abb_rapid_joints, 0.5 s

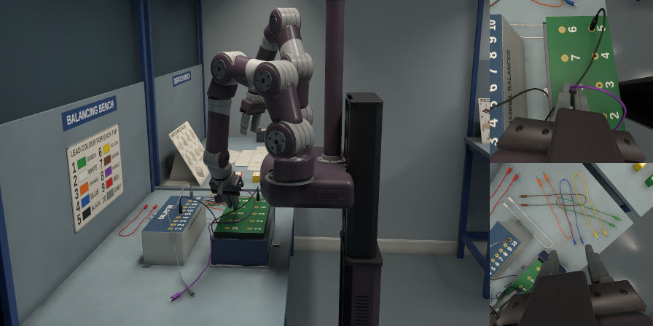R joints 60 -5 20 123 13 29 -36, 242 -452 330, 21 -14 -97, -57 -82 -1, 50. L joints -35 17 53 104 -79 -32 11, 255 -90 150, -13 -54 -83, -97 26 -1, 10. Torso joints 852. Base. Camera 9 1536 696, 12 -96 -24, -99 -12 -2
T_ROB_R: MoveAbsJ [59.8,-4.7,20.0,123.4,13.3,28.7,-35.6], vmax, fine, tool0;
T_ROB_R: g_MoveTo 49.8;
T_ROB_L: MoveAbsJ [-35.1,16.6,52.7,103.6,-79.4,-31.8,11.3], vmax, fine, tool0;
T_ROB_L: g_MoveTo 10.2;
Set_torso [852.0];
Set_base [0.0,0.0,0.0];

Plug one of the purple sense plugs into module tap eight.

T_ROB_L: MoveAbsJ [-34.6,14.4,54.9,105.1,-77.5,-32.1,8.6], vmax, fine, tool0;
T_ROB_L: g_MoveTo 0.2;
Set_base [0.0,0.1,0.0];
